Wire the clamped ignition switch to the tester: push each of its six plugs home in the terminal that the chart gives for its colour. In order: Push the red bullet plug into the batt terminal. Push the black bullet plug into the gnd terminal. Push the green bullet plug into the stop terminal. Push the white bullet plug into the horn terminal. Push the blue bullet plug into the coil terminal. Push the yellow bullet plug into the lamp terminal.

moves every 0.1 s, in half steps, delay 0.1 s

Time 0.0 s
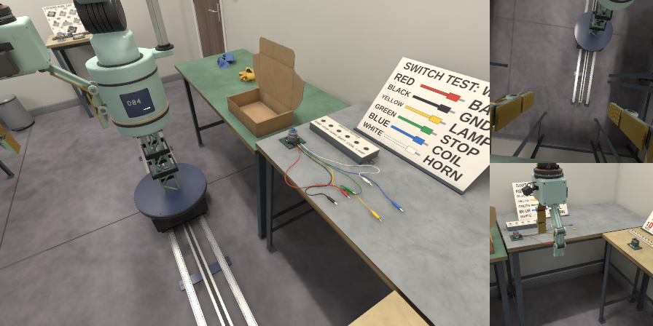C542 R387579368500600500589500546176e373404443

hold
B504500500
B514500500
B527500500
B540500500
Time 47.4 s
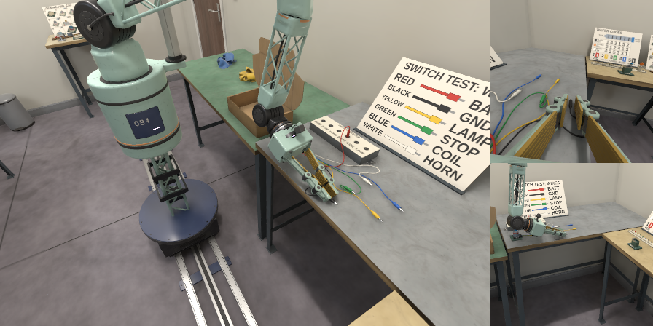C542 R554648376549540422415500447017e529497436

R499500499501500501488
hold
hold
hold
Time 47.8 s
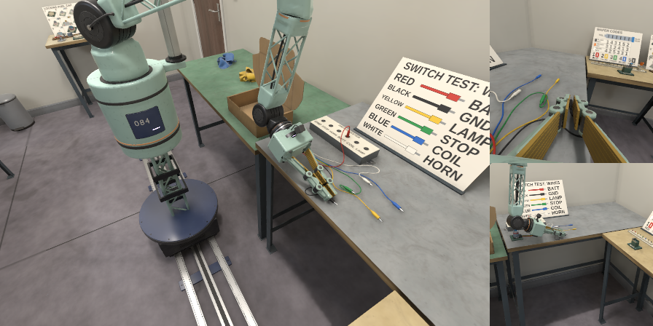C542 R554648375549541423415500447008e528496436

hold
hold
hold
R505480507504508501500
R510460516512518505500
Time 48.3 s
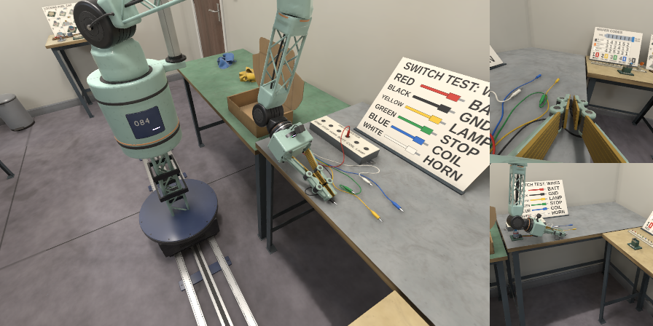C542 R555646376548541422415501448008e528494437

R512452537522522511500
R516452557531522514500
R519454570536522513500
R519456573538520515500
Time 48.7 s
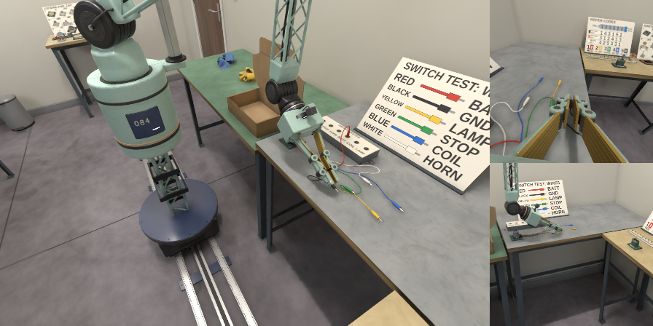C542 R558637386533557425408503461008e523470451

R519458573538518515500
R517462571539516513500
R518466567538512512500
R518472561536508511500
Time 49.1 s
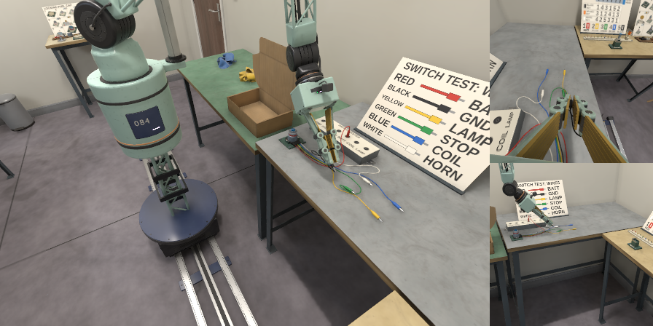C542 R561629401519576438404502473007e513451459

R515478559533506511500
R513482552529504510500
R514486547526502510500
R511488547525500508500
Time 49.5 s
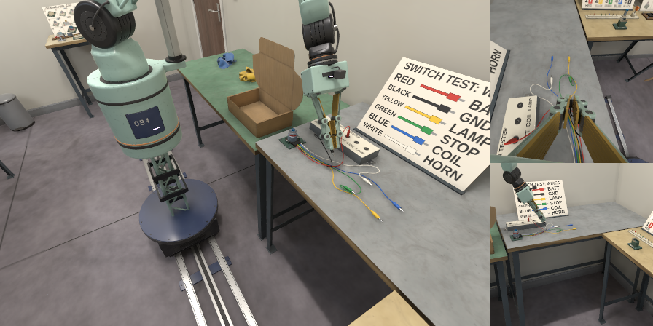C542 R564625412511588453403500477007e507443460

R511490547526498507500
R509492548526498507500
R510494546525496508500
R510498549526496510500
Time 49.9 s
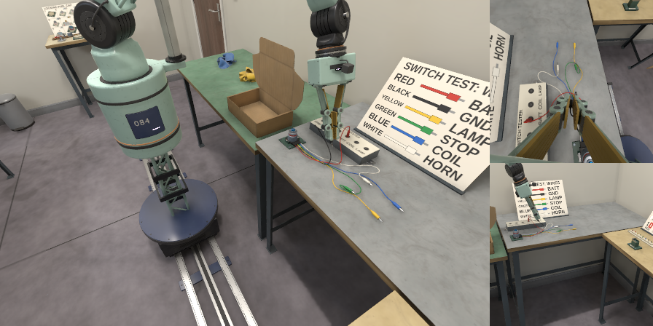C542 R566623422507594468403498475007e505440460

R512500550527494508500
R512500550527492508500
R512500553527492508500
R512502562532492509500
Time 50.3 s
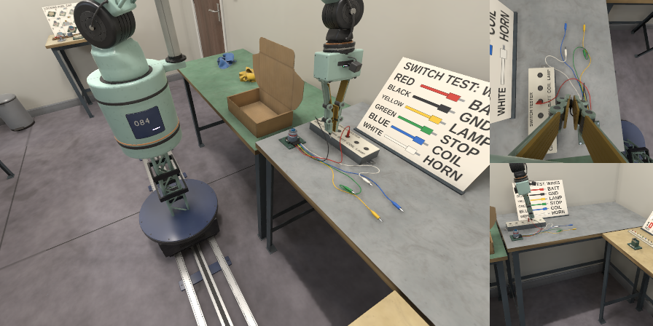C542 R569622433501599484405497470007e505440459

R516504567533490511500
R517504574538490512500
R518504580540490512500
R518506582543488511500
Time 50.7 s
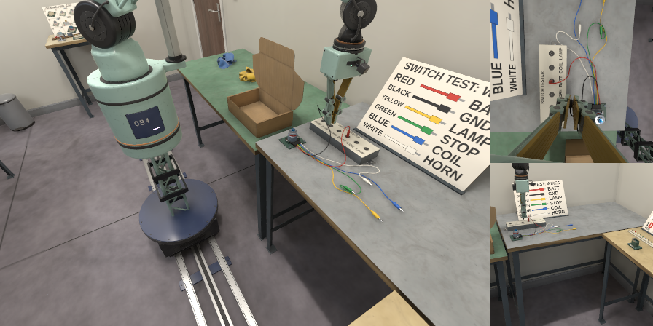C542 R572623448493600506407496463007e508445458

R519508581543488511500
R521512579542490513500
R516520573538492512500
R510536549527496505500
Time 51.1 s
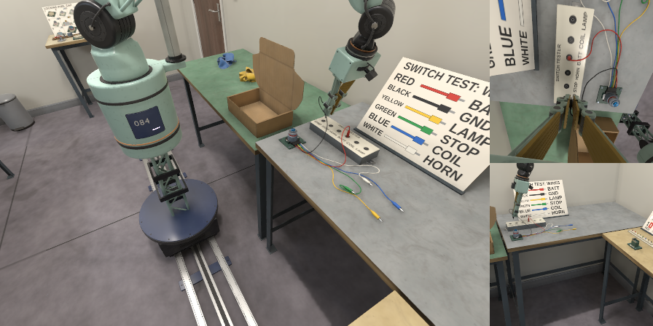C542 R576625464482594529411497454007e516456455

R504544522517498502500
R500530506
hold
hold
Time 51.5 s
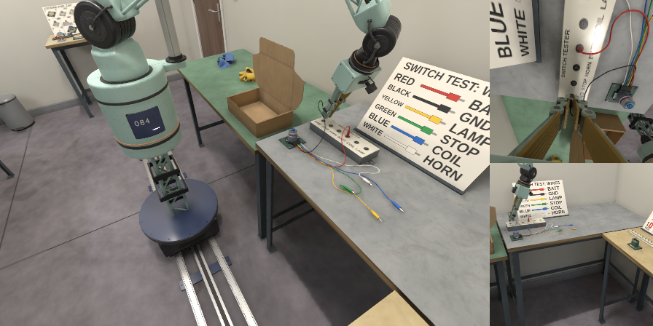C542 R577632467481591536411500453007e519463453

hold
hold
hold
hold
R500502500
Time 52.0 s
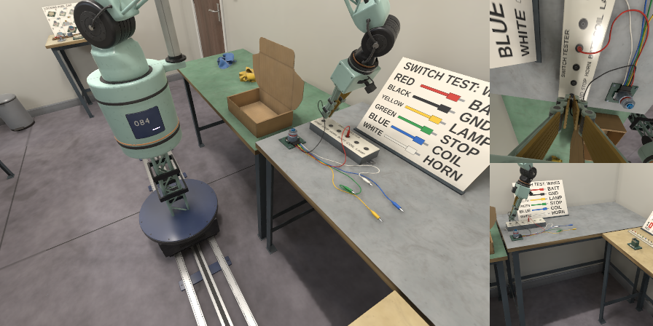C542 R577631467481591536411500454007e519463453

R500504500
R500508500
R500510500
R500512500
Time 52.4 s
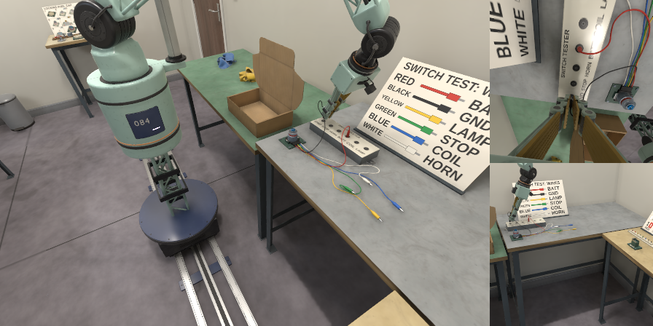C542 R577633467481591536411500453007e520464453

R500514500
R500518500
R500520500
R500518500
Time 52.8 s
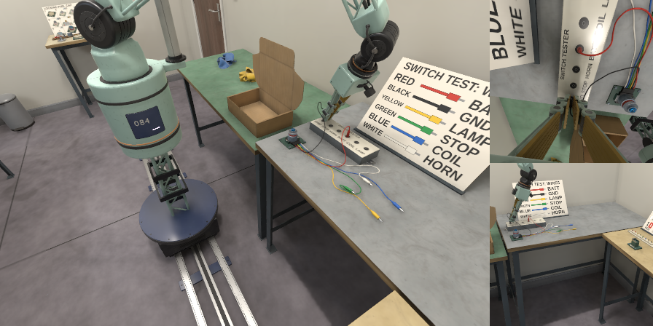C542 R577635467481591537412500453007e521466452

R499518501
hold
R499510501
hold
hold
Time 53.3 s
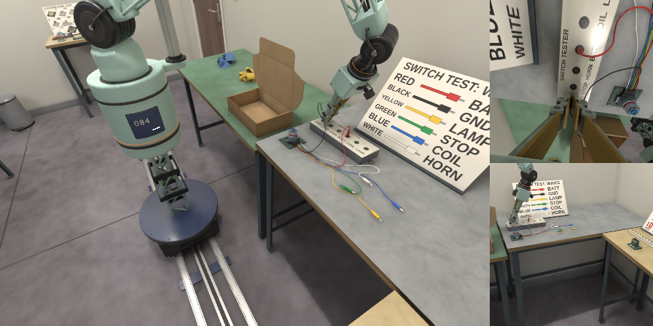C542 R577636467481591537411500453007e521467452

R499504501
R499498501
hold
hold
R500500500501500501511
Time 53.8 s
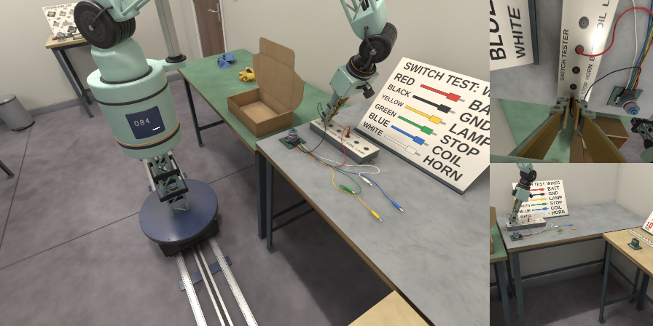C542 R577636467482592536411500454007e521466453

hold
hold
hold
hold
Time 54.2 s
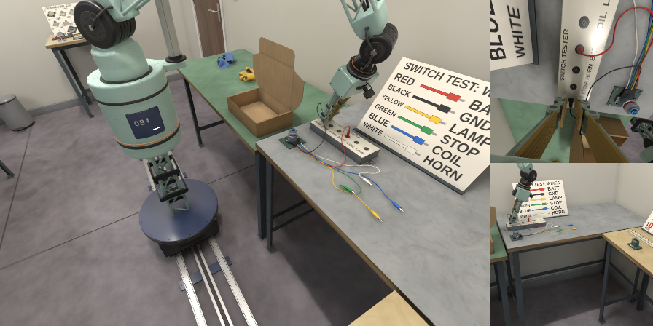C542 R577636467481591536411500454019e521466453

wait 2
R504472490500500500511
R507444477497502500500
R504434456488506495500
R500446439477510490500
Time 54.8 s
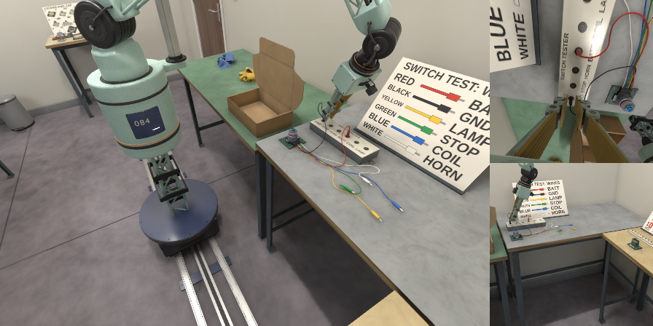C542 R577629464482592535411500455030e517459452

R491464431470512489500
R487476430465514488500
R487486433462514488500
R487486433462514488500
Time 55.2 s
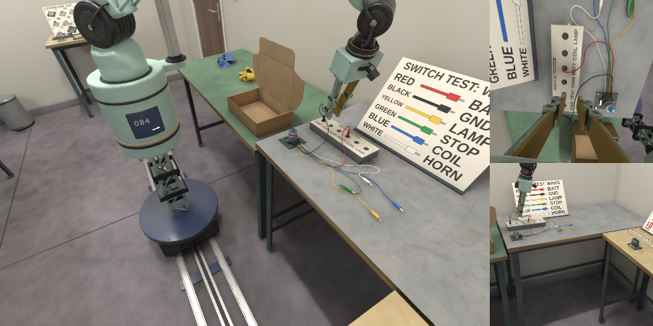C542 R576622449493598517407500464030e508446453

R487488433462512488500
R487494436462510488500
R492498445464506489500
R494502455468504491500
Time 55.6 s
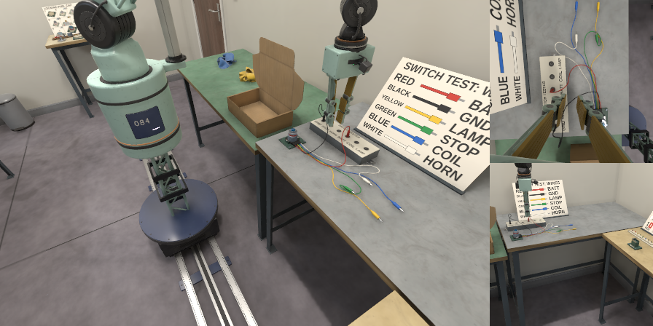C542 R573620435503600493404501472030e503439457

R495504458471502490500
R496504462473500492500
R498504466475500492500
R498508469477500493500
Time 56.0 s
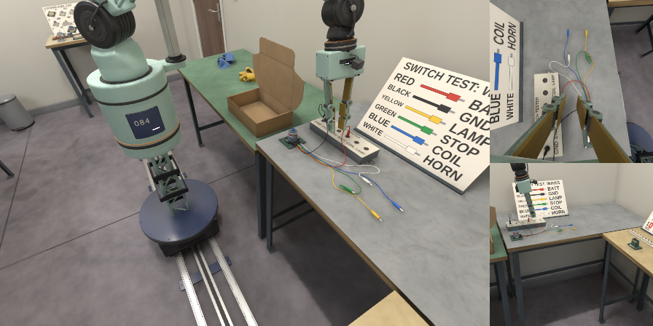C542 R572621426510597476404503473030e503438459

R497508468477498493500
R498510469478496491500
R500510470480496493500
R500512470480496493500
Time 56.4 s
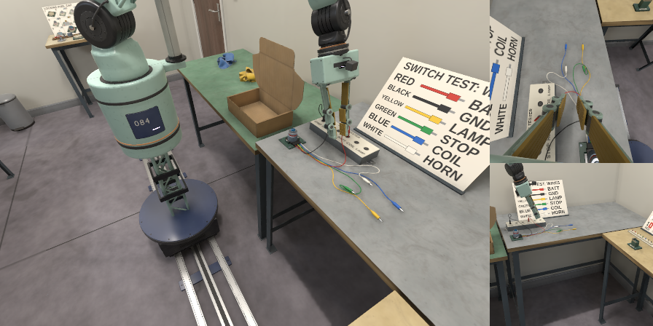C542 R571622419515592463404505471030e505440461

R500514470478496491500
R499518467478496491500
R501518463474494490500
R500522460472492489500
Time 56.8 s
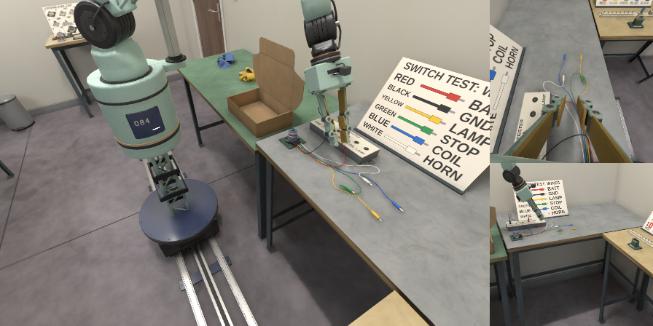C542 R571625412522585451406506468030e509445461

R499528456470488489500
R500534449467486486500
R501540445464484484500
R501540445462482485500
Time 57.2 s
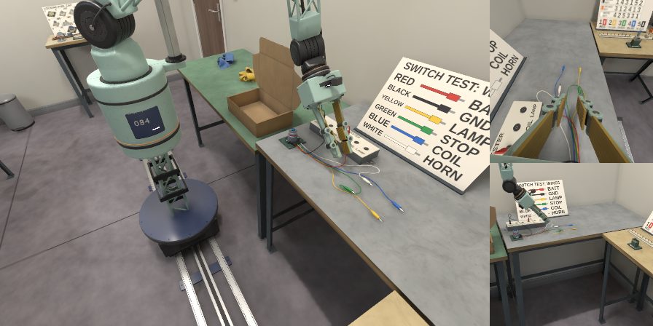C542 R570631402533571438409505458030e518459459

R501540445462482485500
R499542446464484484500
R498538451468486485500
R499528462471488488500
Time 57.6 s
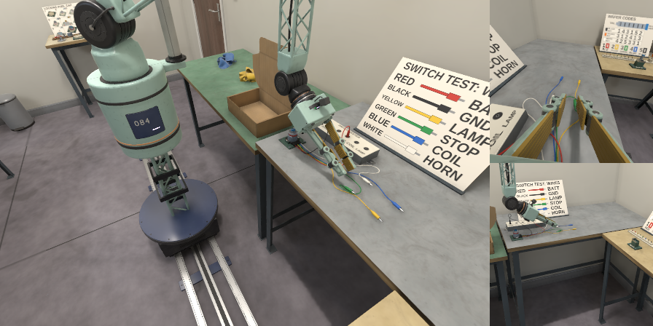C542 R570639390546551428415502447030e527481451

R499518477481492491500
hold
hold
hold
